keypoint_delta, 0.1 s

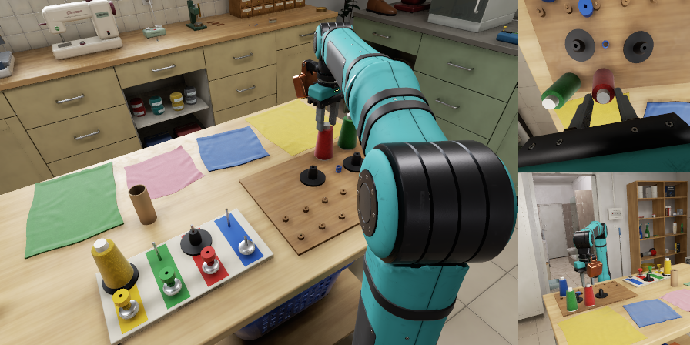R 167 458 778, 0 100 0, -80 0 -59, 39. Camera 579, -3 63 78, 100 6 0

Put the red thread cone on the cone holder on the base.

R500500500478501484521501516
